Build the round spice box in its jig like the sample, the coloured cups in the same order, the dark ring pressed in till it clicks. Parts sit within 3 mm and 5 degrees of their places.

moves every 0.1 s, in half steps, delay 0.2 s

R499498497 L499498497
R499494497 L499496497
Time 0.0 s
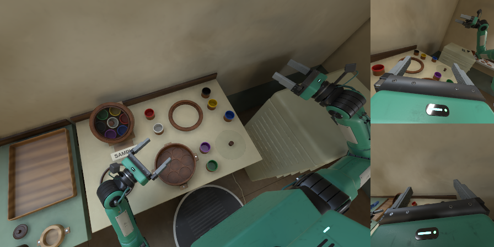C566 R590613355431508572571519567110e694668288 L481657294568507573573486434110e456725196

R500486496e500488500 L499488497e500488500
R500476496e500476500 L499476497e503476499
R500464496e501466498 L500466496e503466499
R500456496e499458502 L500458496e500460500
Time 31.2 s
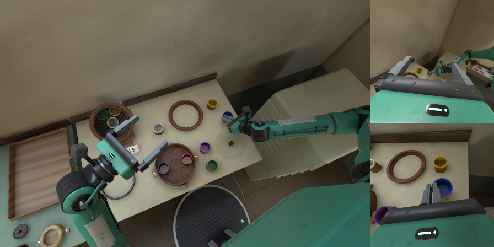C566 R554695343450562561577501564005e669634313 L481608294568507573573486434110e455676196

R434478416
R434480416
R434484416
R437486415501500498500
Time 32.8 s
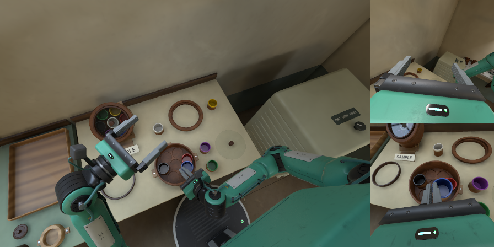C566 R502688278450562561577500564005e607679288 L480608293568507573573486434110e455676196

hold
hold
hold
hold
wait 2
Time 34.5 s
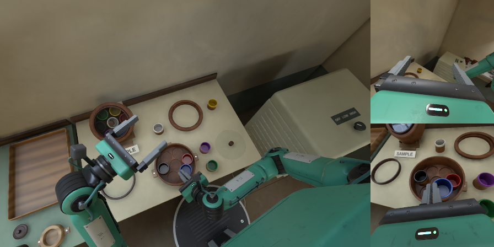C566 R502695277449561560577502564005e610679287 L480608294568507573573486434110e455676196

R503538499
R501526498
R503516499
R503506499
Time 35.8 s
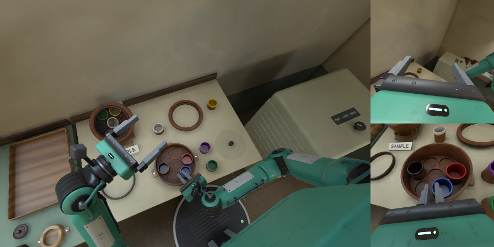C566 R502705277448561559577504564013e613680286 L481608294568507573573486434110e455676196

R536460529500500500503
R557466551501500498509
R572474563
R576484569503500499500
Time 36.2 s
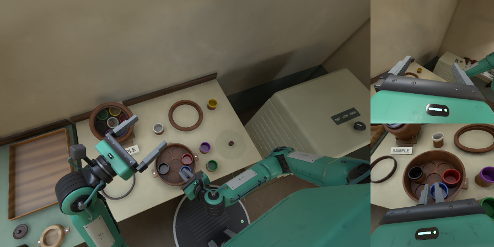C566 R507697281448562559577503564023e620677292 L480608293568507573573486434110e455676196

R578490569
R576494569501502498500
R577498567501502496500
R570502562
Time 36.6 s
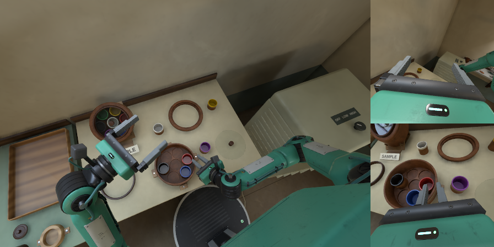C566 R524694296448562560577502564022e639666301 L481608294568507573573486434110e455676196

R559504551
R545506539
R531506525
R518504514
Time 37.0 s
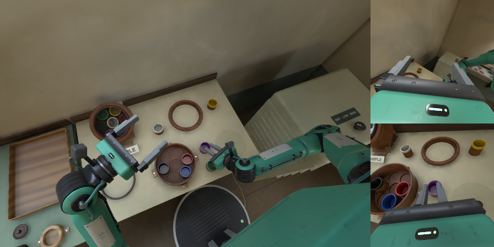C566 R538695309450562560577500564022e654655306 L481608294568507573573486434110e455676196

hold
R502500501
hold
R501498498
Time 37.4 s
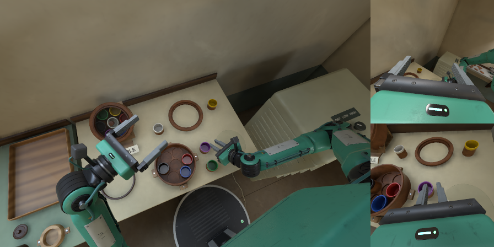C566 R541696312450562560577500564022e657652307 L481608294568507573573486434110e455676196

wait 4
R499498497
hold
hold
hold
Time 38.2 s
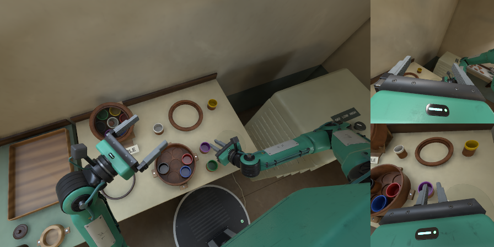C566 R541696312450562560577500564022e656653307 L481608294568507573573486434110e455676196

R491504505
R482510512
R479518515
R484526513502500501500
R491532507
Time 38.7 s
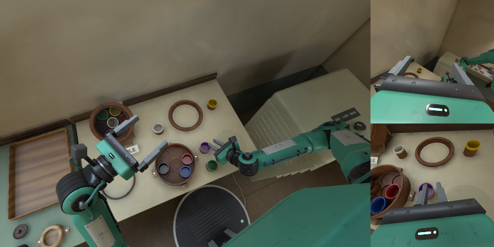C566 R538698314450562560577500564022e654654308 L481608294568507573573486434110e455676196

R497536501e491506501
R498530499
R501518498
R501508498
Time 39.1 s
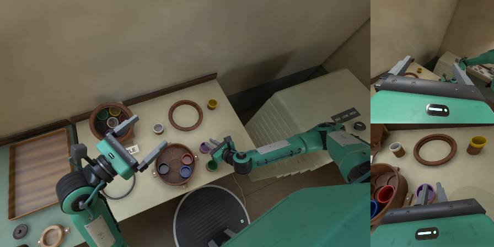C566 R536705316450561561577500564022e652656307 L481608294568507573573486434110e455676196

R501502498
hold
R501498498500500500477
hold
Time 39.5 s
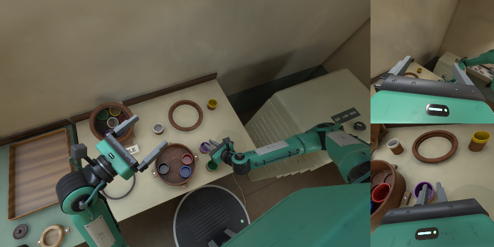C566 R536707316450561561577500564022e652656307 L481608294568507573573486434110e455676196

hold
hold
hold
hold
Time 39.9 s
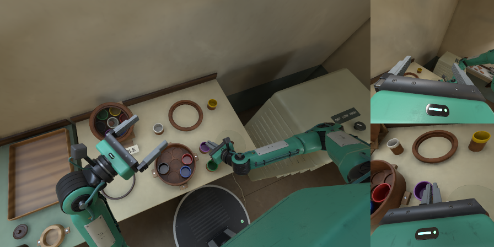C566 R536707316450561561577500564005e652656307 L481608294568507573573486434110e455676196

R501480498
R498458495500498500500
R483436483500492500500
R466424467500486500500
R447426449500478500500
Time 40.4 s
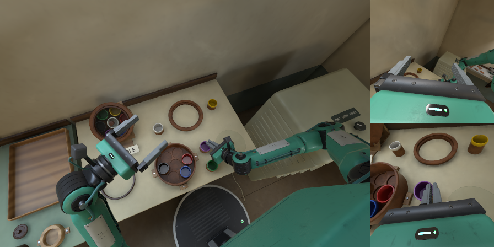C566 R535701315449561560576500565005e651655309 L481608294568507573573486434110e455676196

R433438435500470500500
R424452425500466500500
R420466419500466500500
R420480419500466500500
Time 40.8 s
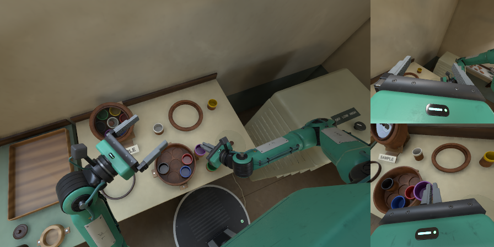C566 R523686304439562550563500578005e640657313 L481608294568507573573486434110e455676196

R422494420500468500500
R431508430499476502500
R445516444499486502500
R464518460500492500500
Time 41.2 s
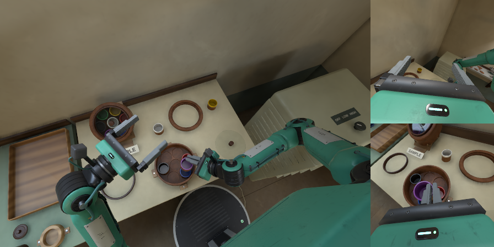C566 R505683286429562534542499591005e622663313 L481608294568507573573486434110e455676196

R478516474
R490510487
hold
hold
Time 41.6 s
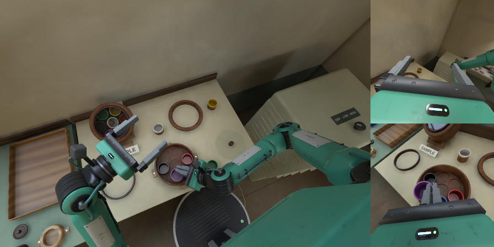C566 R497687279427562530537499593005e616666310 L481608294568507573573486434110e455676196

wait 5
R503498499
hold
R503498499
hold
hold
R490506503
R481514503
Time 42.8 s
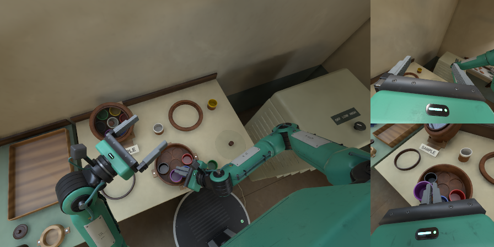C566 R497687279427562530537499593005e616666311 L481608294568507573573486434110e455676196

R484524502
R490536503
R497546501501500498500
R503552499
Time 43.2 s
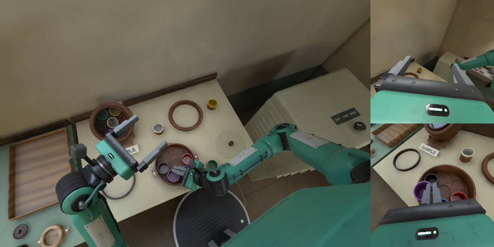C566 R494692280427562530538499593005e614667310 L480608294568507573573486434110e455676196

R503546499
R503534499
R503524499
R503516499
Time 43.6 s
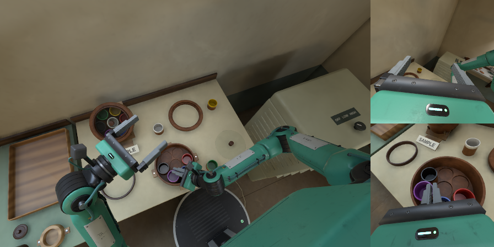C566 R494702280428562530538499593005e615669307 L481608294568507573573486434110e455676196

hold
hold
R503502499500500500510
R503502499500500500509
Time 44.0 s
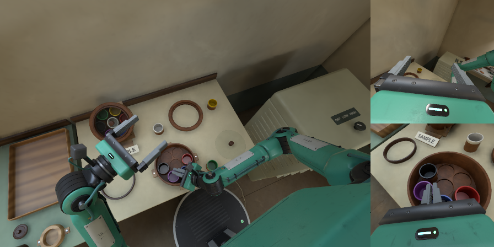C566 R494705280427562530537499593005e616669307 L481608294568507573573486434110e455676196

R501496498
R501480498
R499464504
R493458529
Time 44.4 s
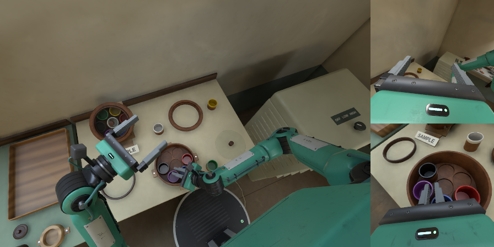C566 R494705280428562530537499593014e615669307 L481608294568507573573486434110e455676196

R486460557500500500509
R479468580
R477478592
R474484597
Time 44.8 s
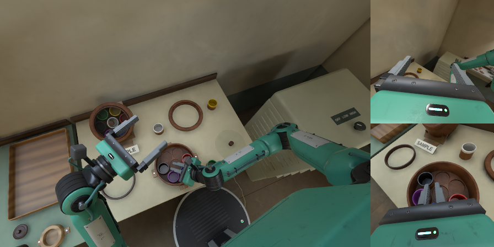C566 R491697288428562530537499593023e614663315 L481608294568507573573486434110e455676196

R474488597499502502500e496464537
R474490597e496466533
R476494598e491464533
R476498598
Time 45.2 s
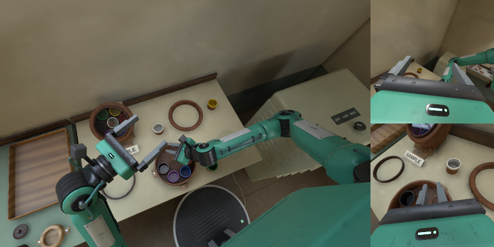C566 R485694310428562530538499592023e613654324 L481608294568507573573486434110e455676196

R477502592
R480504578
R486506563
R491506546
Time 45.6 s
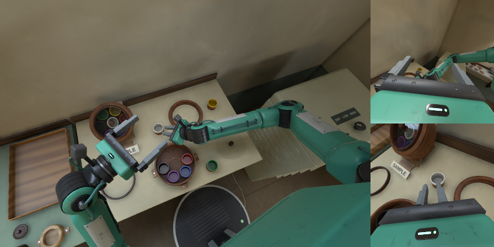C566 R480694331428562530538499593023e610647330 L481608294568507573573486434110e456676196

R493504529
R497502514
hold
hold
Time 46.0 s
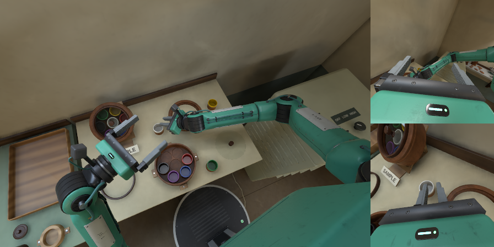C566 R477696340428562530538499593023e608645332 L481608294568507573573486434110e456676196

hold
hold
R490502503499500502500
R479508505
R474518505
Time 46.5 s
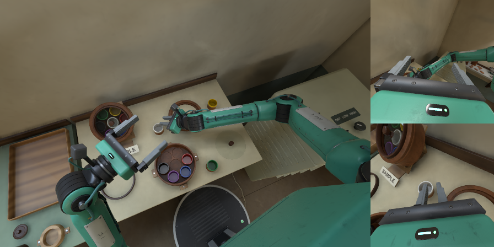C566 R477696341427562530538499593023e608645332 L481608294568507573573486434110e456676196

R478526502
R488532502
R496536499
R501530498
